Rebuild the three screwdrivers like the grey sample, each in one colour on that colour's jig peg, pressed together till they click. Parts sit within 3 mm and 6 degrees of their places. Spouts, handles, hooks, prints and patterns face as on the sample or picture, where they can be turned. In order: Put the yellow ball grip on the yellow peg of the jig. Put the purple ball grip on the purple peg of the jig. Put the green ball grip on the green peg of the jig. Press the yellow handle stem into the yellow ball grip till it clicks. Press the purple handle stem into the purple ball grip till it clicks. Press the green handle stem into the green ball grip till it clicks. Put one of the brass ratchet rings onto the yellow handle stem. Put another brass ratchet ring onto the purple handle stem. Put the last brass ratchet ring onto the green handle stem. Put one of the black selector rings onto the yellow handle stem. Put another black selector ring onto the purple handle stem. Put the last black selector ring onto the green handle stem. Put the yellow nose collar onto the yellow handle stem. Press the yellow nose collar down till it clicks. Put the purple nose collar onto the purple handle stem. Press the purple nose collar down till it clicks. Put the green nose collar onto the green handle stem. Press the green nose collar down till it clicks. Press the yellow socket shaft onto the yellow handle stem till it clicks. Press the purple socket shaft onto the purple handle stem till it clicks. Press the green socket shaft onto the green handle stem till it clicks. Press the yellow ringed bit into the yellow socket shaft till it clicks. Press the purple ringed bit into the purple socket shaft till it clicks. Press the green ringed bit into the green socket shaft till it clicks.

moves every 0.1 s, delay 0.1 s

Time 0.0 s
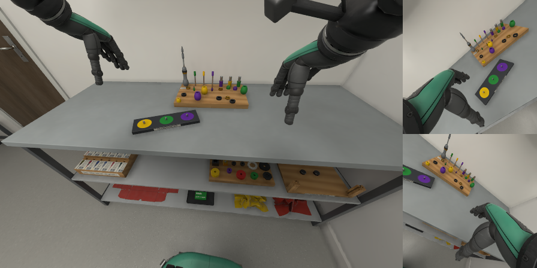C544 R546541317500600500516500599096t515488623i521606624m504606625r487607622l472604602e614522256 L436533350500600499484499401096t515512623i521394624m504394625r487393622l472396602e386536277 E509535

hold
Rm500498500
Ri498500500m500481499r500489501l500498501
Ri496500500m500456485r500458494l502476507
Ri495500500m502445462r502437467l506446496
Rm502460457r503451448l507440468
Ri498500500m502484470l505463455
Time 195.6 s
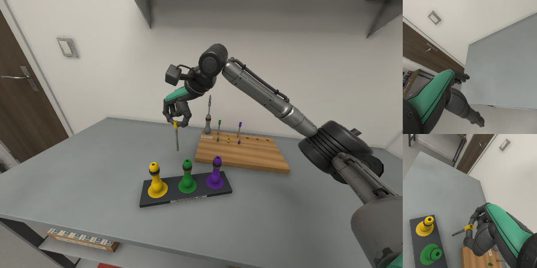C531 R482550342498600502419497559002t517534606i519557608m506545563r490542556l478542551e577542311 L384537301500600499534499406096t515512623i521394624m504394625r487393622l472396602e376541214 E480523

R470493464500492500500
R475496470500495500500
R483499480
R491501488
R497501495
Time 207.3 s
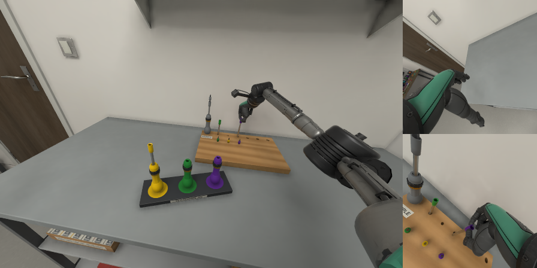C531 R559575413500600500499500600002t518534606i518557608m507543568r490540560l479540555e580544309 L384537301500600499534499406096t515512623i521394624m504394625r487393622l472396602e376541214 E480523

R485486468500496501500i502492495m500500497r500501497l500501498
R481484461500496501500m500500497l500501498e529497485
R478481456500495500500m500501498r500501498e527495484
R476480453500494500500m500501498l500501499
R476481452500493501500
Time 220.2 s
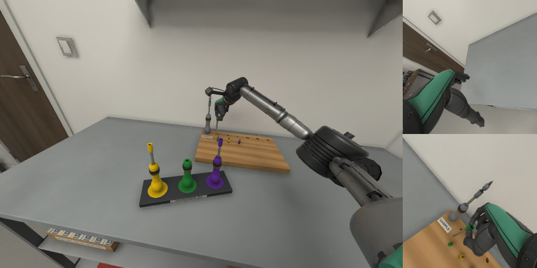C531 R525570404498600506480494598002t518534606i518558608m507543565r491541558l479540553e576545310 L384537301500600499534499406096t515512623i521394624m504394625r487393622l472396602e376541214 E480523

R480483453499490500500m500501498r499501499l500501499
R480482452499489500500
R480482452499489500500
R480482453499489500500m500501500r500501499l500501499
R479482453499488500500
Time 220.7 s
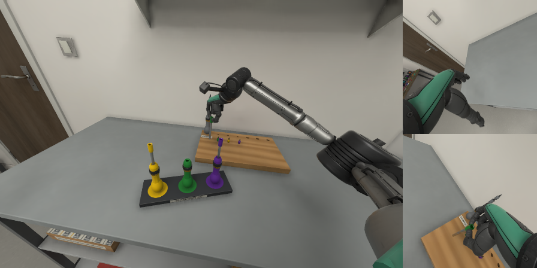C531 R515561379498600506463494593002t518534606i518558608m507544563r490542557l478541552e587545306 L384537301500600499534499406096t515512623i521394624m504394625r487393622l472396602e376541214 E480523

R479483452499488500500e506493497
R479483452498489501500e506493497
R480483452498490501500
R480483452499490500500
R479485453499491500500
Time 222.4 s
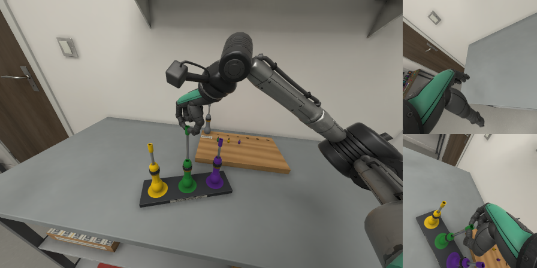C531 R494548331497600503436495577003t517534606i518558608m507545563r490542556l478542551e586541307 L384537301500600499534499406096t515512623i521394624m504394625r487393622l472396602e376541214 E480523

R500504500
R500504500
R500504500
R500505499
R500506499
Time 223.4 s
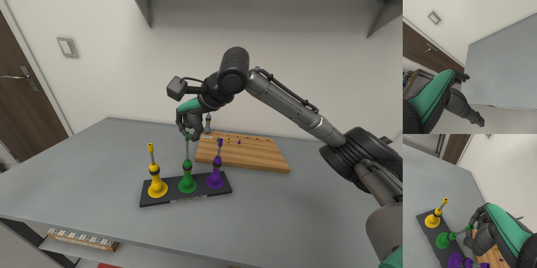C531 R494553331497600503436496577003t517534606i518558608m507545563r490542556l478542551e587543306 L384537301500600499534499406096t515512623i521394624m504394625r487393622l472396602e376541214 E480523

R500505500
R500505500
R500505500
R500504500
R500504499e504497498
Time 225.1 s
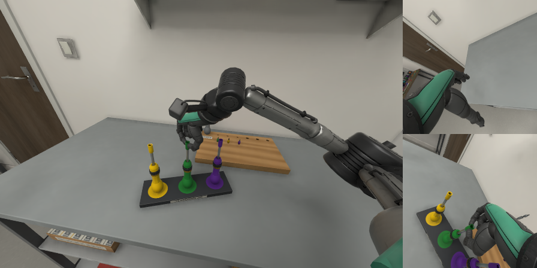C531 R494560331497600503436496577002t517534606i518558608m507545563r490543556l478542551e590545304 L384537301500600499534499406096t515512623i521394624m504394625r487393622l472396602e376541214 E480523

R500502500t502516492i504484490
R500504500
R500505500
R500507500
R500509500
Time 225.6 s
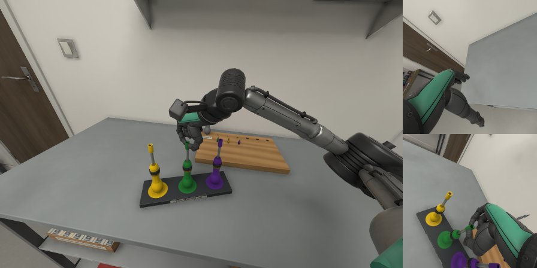C531 R494561331496600504436495577002t517534606i518558608m507545563r490543556l478541551e590545304 L384537301500600499534499406096t515512623i521394624m504394625r487393622l472396602e376541214 E480523

R501510500
R501512500
R500512501
hold
R500512500499500499500
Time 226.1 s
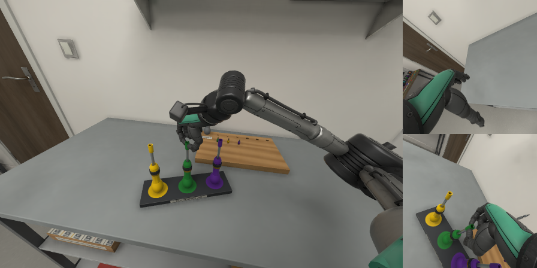C531 R493561332496600504437494577003t517534605i518558607m507545563r490543556l478541551e590546305 L384537301500600499534499406096t515512623i521394624m504394625r487393622l472396602e376541214 E480523

hold
hold
R501506500t501508496i502491496
R501501500t500500501i500499500
R500500501t500499500i500501500
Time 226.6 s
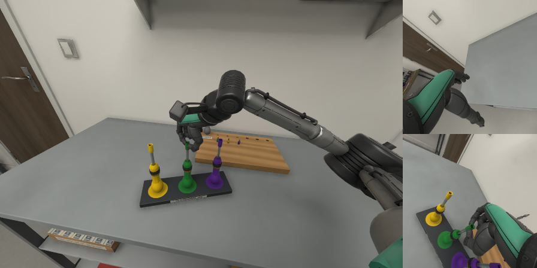C531 R494561331496600504437495577003t517534605i519558607m507545563r490543556l478541551e590546304 L384537301500600499534499406096t515512623i521394624m504394625r487393622l472396602e376541214 E480523

R500500500t500498500i500502500
Rt500497501i500502500
R500499499t500497500i500503500
R500496500t500495500i499506500m500499504r500498503l501499503
R500491501t500497500m500499506r500497504
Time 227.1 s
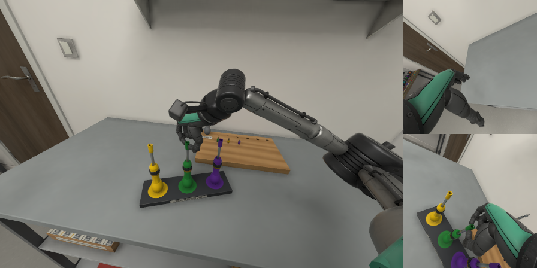C531 R494560331497600503437495577009t517530606i518563607m507545564r490542557l478541552e590545304 L384537301500600499534499406096t515512623i521394624m504394625r487393622l472396602e376541214 E480523

R502485503m500500506r500498506l501498504
R505481506m499500506r500500504l500499505
R511485516m499499505r500500503l500499504
R518492526500499500500m500499504r500500502l500500503
R525502535500498500500m500500502r500500502
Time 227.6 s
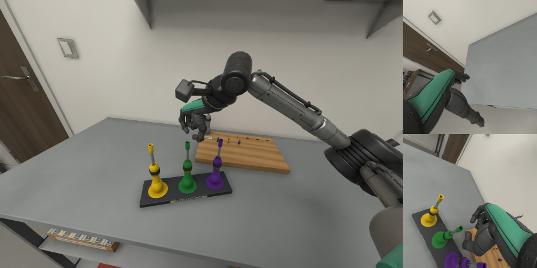C531 R497554336497600503436495577012t517528606i518566607m506543573r490540563l478539558e590543305 L384537301500600499534499406096t515512623i521394624m504394625r487393622l472396602e376541214 E480523

R528509539499498499500r500500502l501500501
R529514541499498499500r500500502l501500501
R529517541
R528520540500498500500
R528520540500498499500e507502495
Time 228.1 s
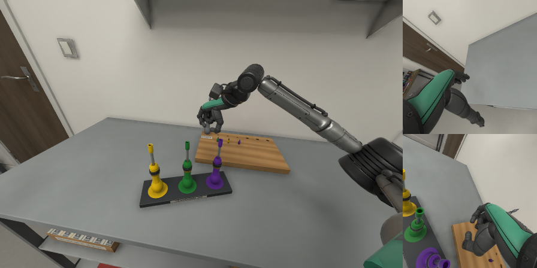C531 R512560357498600502434497575012t517528606i518566608m506544574r490540566l479539559e596545300 L384537301500600499534499406096t515512623i521394624m504394625r487393622l472396602e376541214 E480523

R528521540500498499500
R528522540500498499500
R527523539500497499500
R527524538
R527525537500498500500
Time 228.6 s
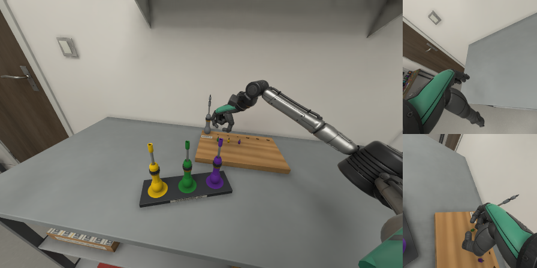C531 R527571378499600500430499571012t517528606i518566608m506544574r490540566l479539560e597547299 L384537301500600499534499406096t515512623i521394624m504394625r487393622l472396602e376541214 E480523

R526526537500498499500
R525528536
R523528534501499499500
R519527527
R513524519501499500500
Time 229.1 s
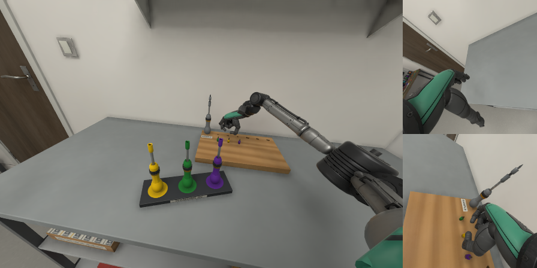C531 R540586396500600500428500569012t517528606i518566608m506544574r490540566l479539560e589551304 L384537301500600499534499406096t515512623i521394624m504394625r487393622l472396602e376541214 E480523

R507518510
R503512504
R501506501
R500502500500500499500
hold
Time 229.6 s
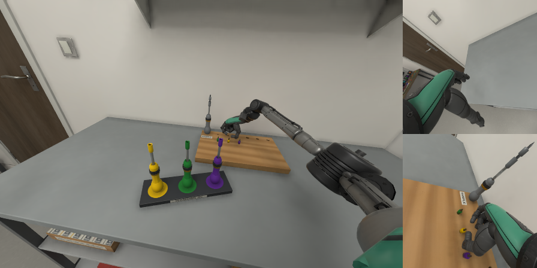C531 R543593401499600500427499569012t517528606i518566608m506544574r490540566l479539560e584553306 L384537301500600499534499406096t515512623i521394624m504394625r487393622l472396602e376541214 E480523

hold
hold
R500500498
R501501497
R501503497
R500507498
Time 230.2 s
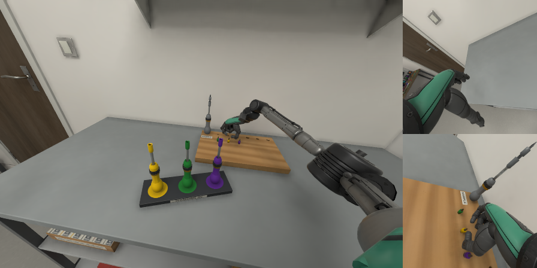C531 R543594400500600500427500569012t517528606i518566608m506544574r490540566l479539560e585554305 L384537301500600499534499406096t515512623i521394624m504394625r487393622l472396602e376541214 E480523

R500511499
R500513499
R500512500
R500508500
hold
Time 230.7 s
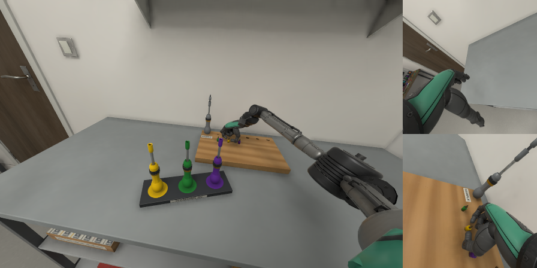C531 R543599399500600500427500569012t517528606i518566608m506544574r490540566l479539560e585556305 L384537301500600499534499406096t515512623i521394624m504394625r487393622l472396602e376541214 E480523

R500501499
hold
R500500500
hold
Rt500503500i500498500
Rt500505500i500495500
R500501500
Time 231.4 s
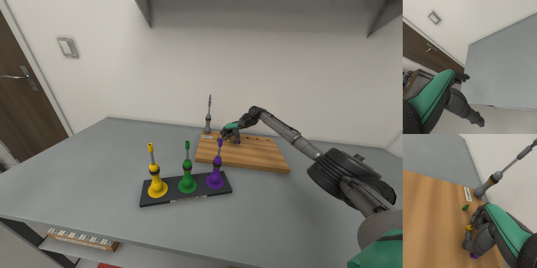C531 R543600399500600500427500569010t517529606i518565608m506544574r490540566l479539560e585556305 L384537301500600499534499406096t515512623i521394624m504394625r487393622l472396602e376541214 E480523

Ri500495500
Ri500495500
Rt500501500i500495500
Rt500502500i500495500
Rt500499500i500499500
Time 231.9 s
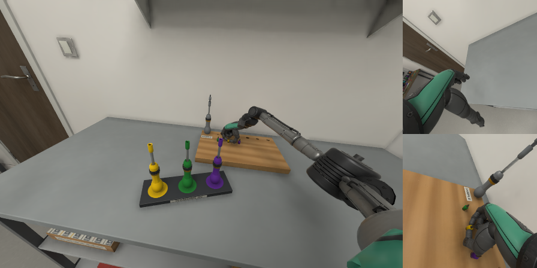C531 R543600400500600500427500569003t517533606i518558608m506544574r490540566l479539560e585556305 L384537301500600499534499406096t515512623i521394624m504394625r487393622l472396602e376541214 E480523

R501499499t501501498i501498498m500500499r500500499l500500499
R501496500t501504498i501496497m500500497r500500497l500500497
R500491500t501506497i501495497e502494500
R499486500m500500497r500500497l501500497e501492501
R499483499t500506498i501494497m500500497r500500497l501501498e502493500
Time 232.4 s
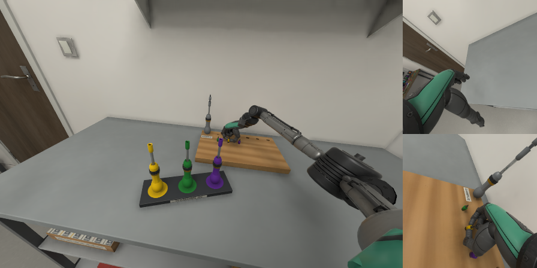C531 R543599399500600500427500569002t518534606i519557607m506544572r490540563l479539557e585555305 L384537301500600499534499406096t515512623i521394624m504394625r487393622l472396602e376541214 E480523

R495484494m500500497l501501498
R489487489t500505498m500500497r500500497l500500498
R483486482500499500500m500500497l500500498
R477484477500498501500m500500497r500501497l500500498
R471480471500498501500
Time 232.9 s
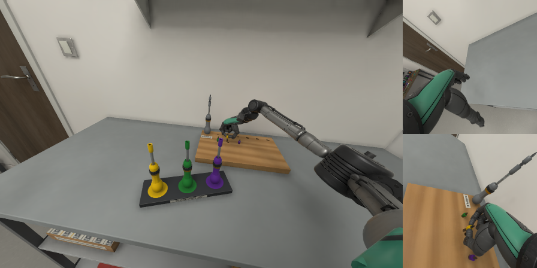C531 R538590394500600500427500568001t517534606i519557608m506544566r490540559l479540553e590553303 L384537301500600499534499406096t515512623i521394624m504394625r487393622l472396602e376541214 E480523

R467478467500497501500m500501497l500501498
R466476466500496500500r499501498
R465475466500496500500
R465475465500497501500e501492501
R465476465500496501500e499492502
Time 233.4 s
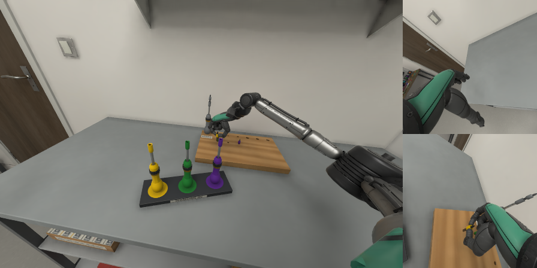C531 R520578377500600501423499564002t517535606i519557608m506545563r490542556l478541551e593551301 L384537301500600499534499406096t515512623i521394624m504394625r487393622l472396602e376541214 E480523

R465475465500496501500e496492504
R465476465500496501500e492495506
R465476465499496501500
R465476465499496501500
R465476465500496500500
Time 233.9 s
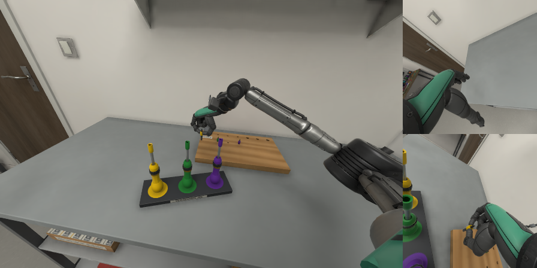C531 R503567360498600502419498559002t517535606i519557608m506545563r490542556l478541551e590548304 L384537301500600499534499406096t515512623i521394624m504394625r487393622l472396602e376541214 E480523

R465476465500496500500
R464476465500496501500
R464477465500496501500
R465478465500497501500e473488511
R466480465500498500500e472486510
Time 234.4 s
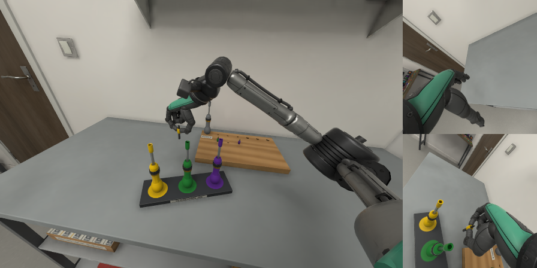C531 R484554342497600502415497553002t517535606i519557608m506545563r490542556l478541551e579545310 L384537301500600499534499406096t515512623i521394624m504394625r487393622l472396602e376541214 E480523

R470485469500498500500e473488508
R475489475
R483495483
R490499490
R496500495
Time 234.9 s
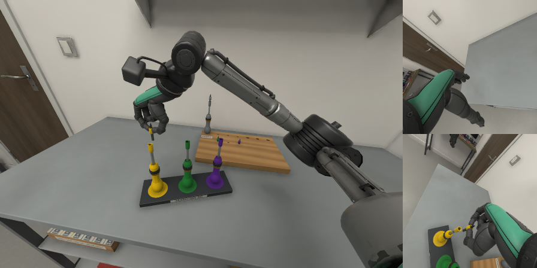C531 R469547327497600502414497551002t517535606i519557608m506545563r490542556l478541551e566539313 L384537301500600499534499406096t515512623i521394624m504394625r487393622l472396602e376541214 E480523

hold
R500499500
hold
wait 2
R500501500
R500502500
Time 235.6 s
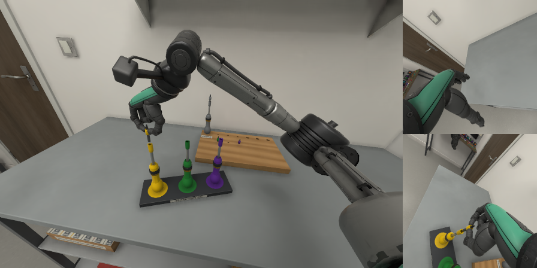C531 R468547326497600502414497551002t517535606i519557608m506545563r490542556l478541551e566539313 L384537301500600499534499406096t515512623i521394624m504394625r487393622l472396602e376541214 E480523

R500503501501500500500
R500504501
R500506500
R500506500
R500506500
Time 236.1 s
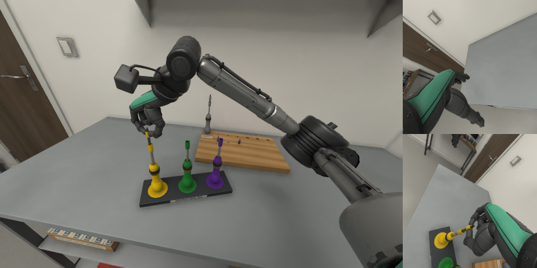C531 R468550326497600503414496551002t517535606i519557608m506545563r490542556l478541551e566540313 L384537301500600499534499406096t515512623i521394624m504394625r487393622l472396602e376541214 E480523

R500505499
R500505499
R500505500
R500504500
R500502500
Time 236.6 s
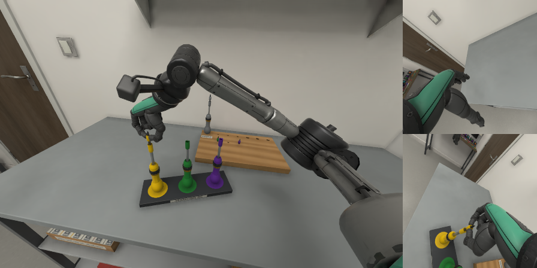C531 R468553326497600503414496551002t517535606i519557608m506545563r490542556l478541551e567542313 L384537301500600499534499406096t515512623i521394624m504394625r487393622l472396602e376541214 E480523

hold
hold
Rt501506498i501492496r500501500l500501500
Rt502511495i503487492m500500501
R501501500t502514493i503485490
R501502500t502515493
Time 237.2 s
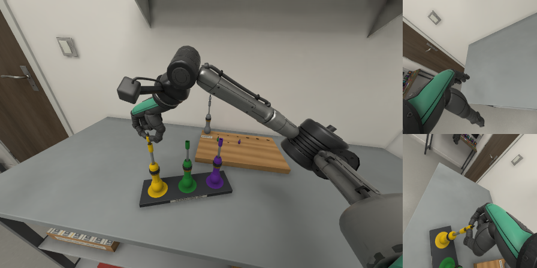C531 R468553326497600503414496551002t518534606i518557608m506545563r490543556l478542551e567542313 L384537301500600499534499406096t515512623i521394624m504394625r487393622l472396602e376541214 E480523

R500504500t502515492i503484490m500500499
R500506500i503484490
R500507499
R500508500
R500510501
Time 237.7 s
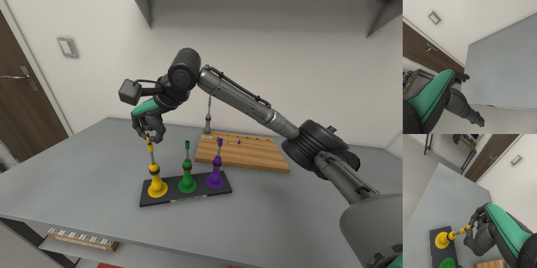C531 R468553326496600503414495551001t517535605i518557608m506545563r490543556l478542551e567543313 L384537301500600499534499406096t515512623i521394624m504394625r487393622l472396602e376541214 E480523

hold
R500500501500500500500
R500500501499500499500
hold
hold
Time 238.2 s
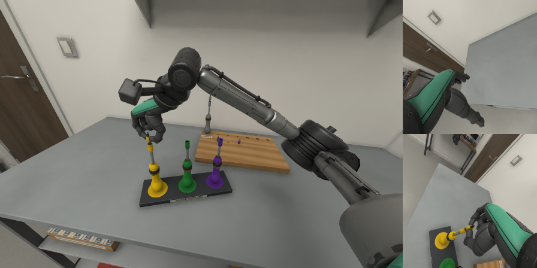C531 R468553326496600503414495551001t517535606i518557608m506545563r490543556l478542551e567543313 L384537301500600499534499406096t515512623i521394624m504394625r487393622l472396602e376541214 E480523

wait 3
Ri503486491
Rt501507497i501493497
Rt500499500i500499500
Ri500501500
R501501500t500498500i500502500
Rt500497501i500503500
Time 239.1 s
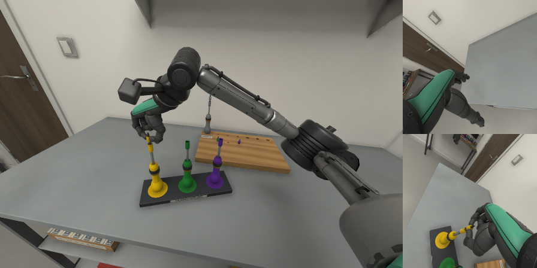C531 R468553326497600503414496551003t517534606i518558608m506545563r490543556l478542551e567543313 L384537301500600499534499406096t515512623i521394624m504394625r487393622l472396602e376541214 E480523

Rt500495500i499504500
Rt500494500i499507499m500499505r500499502l501498502
Rt500497500i499506500m500498507r500498506l500499503
Rm500498507r500500505l501498505
Ri500501500m500500506r500499503l500500504
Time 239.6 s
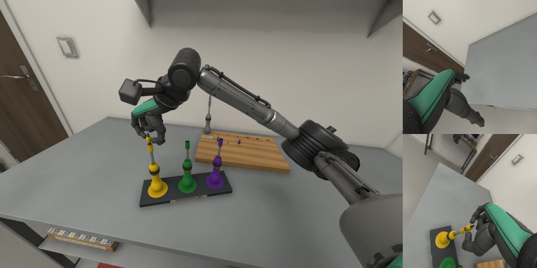C531 R468554326497600503414496551012t517527606i517566608m506543569r490541561l478540554e567543313 L384537301500600499534499406096t515512623i521394624m504394625r487393622l472396602e376541214 E480523

R500497500m500501504r500500502l500500502
R500493499m500501503r500500502l500500502
R500487499r500500502
R500482500r500500502l500500502
R503484502r500500502
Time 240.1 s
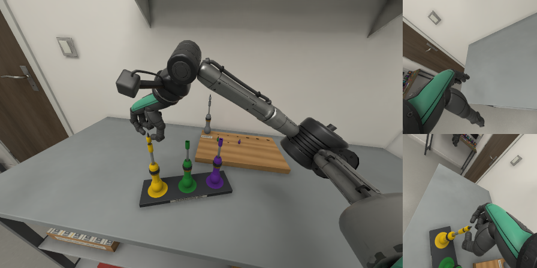C531 R468550326497600503414496551012t517527606i517566608m506543574r490541564l478540558e566541313 L384537301500600499534499406096t515512623i521394624m504394625r487393622l472396602e376541214 E480523

R507490505r500500502l501500501
R514498512r500499501
R521504517l501499501
R529510523500501499500
R535513527
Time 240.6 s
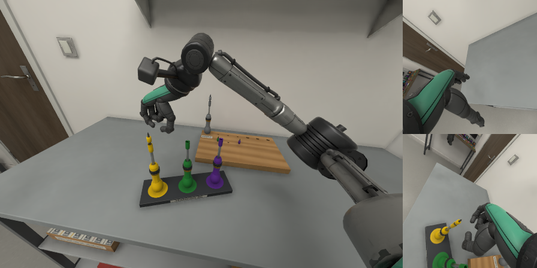C531 R475548332497600503414496551013t517527606i517566608m506543574r490540566l479539560e570541312 L384537301500600499534499406096t515512623i521394624m504394625r487393622l472396602e376541214 E480523

R539516530499501500500
R540518532499501500500e532507487
R540519533500502499500
R540519532500502499500
R540520532500502499500
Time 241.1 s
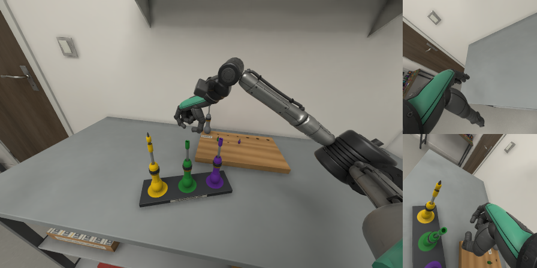C531 R498558350498600502415497553013t517527606i517566608m506543574r490540566l479539560e589546305 L384537301500600499534499406096t515512623i521394624m504394625r487393622l472396602e376540214 E480523

R540520532500502499500
R540520532500502500500
R539521531499502500500
R539522531499502499500
R539521531500502499500e509501493
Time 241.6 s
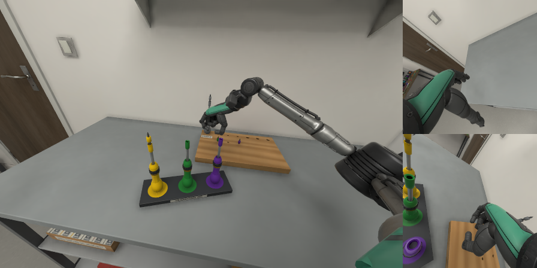C531 R517568365499600500417499556013t517527606i517566608m506543574r490540566l479539560e596548300 L384537301500600499534499406096t515512623i521394624m504394625r487393622l472396602e376540214 E480523

R540521532500502499500e507500494
R540521532500502499500
R539523531500502499500
R539523531
R538522531500501499500
